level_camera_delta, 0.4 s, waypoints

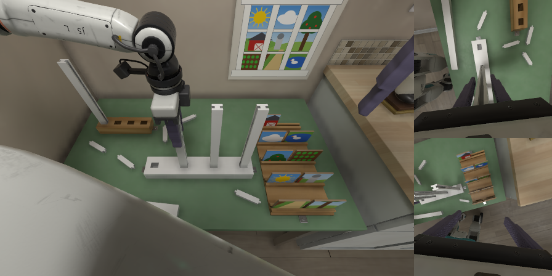R 293 174 163, 0 100 0, 91 0 -41, 128. L -81 393 305, 1 100 0, 0 0 100, 45. Base. Head 24 53. Camera 1340, 0 80 60, 100 0 0

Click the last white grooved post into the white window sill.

R500500500 L364494580500500500501 B500500500
